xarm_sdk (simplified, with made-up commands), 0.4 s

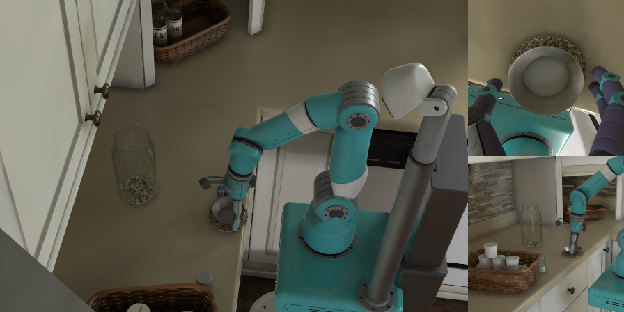R 309 22 30, 14 5 -99, 35 -94 0, 95, tips 0 -55 122, 10 54 123, -10 54 124. Camera 231 1168 1533, 4 -66 -75, -99 -11 4
arm.set_servo_cartesian([308.7, 21.5, 29.6, 180.0, -8.8, 20.5])
arm.set_gripper_position(763)
arm.move_thumb(0.0, -55.1, 122.2)
arm.move_index(9.7, 54.3, 123.5)
arm.move_middle(-9.7, 54.5, 123.5)

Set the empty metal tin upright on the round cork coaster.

arm.set_servo_cartesian([305.9, 20.1, 56.4, 180.0, -8.9, 20.5])
arm.set_gripper_position(804)
arm.move_thumb(0.0, -58.0, 122.1)
arm.move_index(9.7, 56.6, 123.3)
arm.move_middle(-9.7, 56.7, 123.4)
